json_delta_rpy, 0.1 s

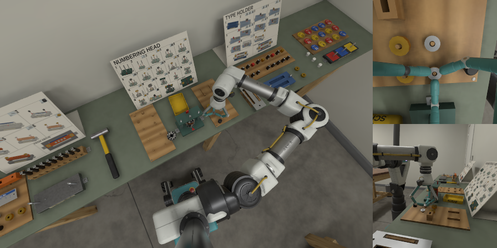R 455 -315 -2, 0 0 -100, -90 43 0, 16, tips 0 -14 166, 14 7 167, -13 7 167. Camera 141 -29 869, 34 -12 -93, -35 -94 0

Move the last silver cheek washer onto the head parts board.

{"arm": {"grip": 0.01}}
